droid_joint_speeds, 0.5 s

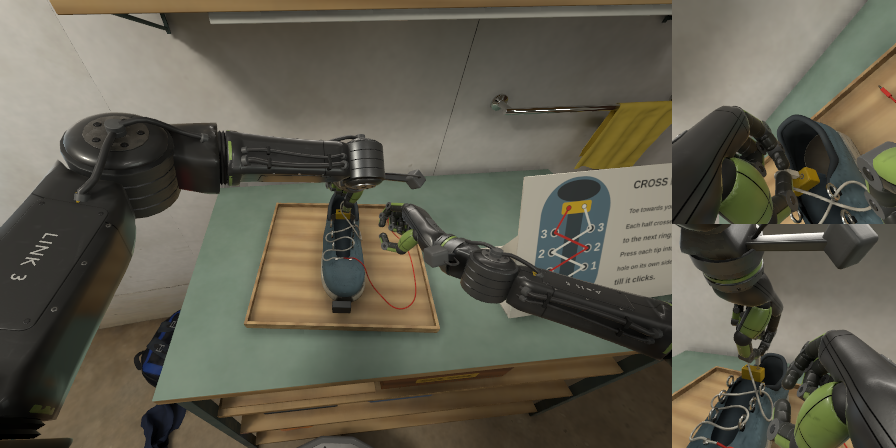R joints 56 56 -78 120 -5 -30 113, 506 -81 149, 34 67 -66, 89 0 46, 3, tips 17 34 106, 18 60 108, 6 44 74, -10 40 66, -22 39 59. L joints 99 5 -108 79 59 -75 79, 590 -11 147, 7 19 -98, -100 0 -7, 0, tips 17 -38 106, 19 -54 109, 6 -45 62, -10 -42 56, -22 -42 51. Torso joints 381. Base. Camera 104 0 573, 71 2 -71, 2 -100 0

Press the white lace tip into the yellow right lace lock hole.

[0.00, 0.00, 0.00, 0.00, 0.00, 0.00, 0.00, 0.97, 0.000, 0.000, 0.000, 0.000, 0.000, 0.000, 0.000, 0.000, 0.000, 0.000, 0.000, 0.000, 0.000, 0.000, 0.000, -0.03, 0.00, -0.01, -0.01, -0.03, 0.01, 0.02, 1.00, 0.000, 0.000, 0.000, 0.000, 0.000, 0.000, 0.000, 0.000, 0.000, 0.000, 0.000, 0.000, 0.000, 0.000, 0.000, 0.000, 0.000, 0.000, 0.000]
